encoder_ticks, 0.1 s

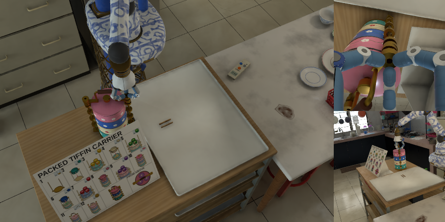R joints 11 23 -15 95 7 63 -8, 489 -180 255, 0 0 -100, 94 -35 0, 13, tips 0 -15 131, 12 7 131, -13 7 131. Torso joints 581. Base. Camera 1308 -419 1419, -49 25 -84, 46 89 -1
2175,2306,1875,3126,2125,2769,1959,13,0,-15,131,12,7,131,-13,7,131,581,0,0,2048

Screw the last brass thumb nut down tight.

2173,2304,1873,3126,2126,2772,1882,21,0,-17,134,16,9,134,-16,9,134,581,0,0,2048
